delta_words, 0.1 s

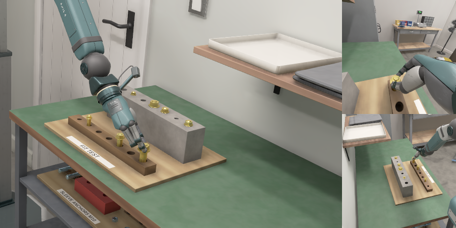R -8 574 1207, 58 81 5, 9 0 -100, 6, tips 16 33 124, 15 65 125, 6 44 72. Base. Camera 657, 4 37 93, 99 -11 0

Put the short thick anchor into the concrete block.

R up 8 close 6t503535483i507465483m500500497 B500500500
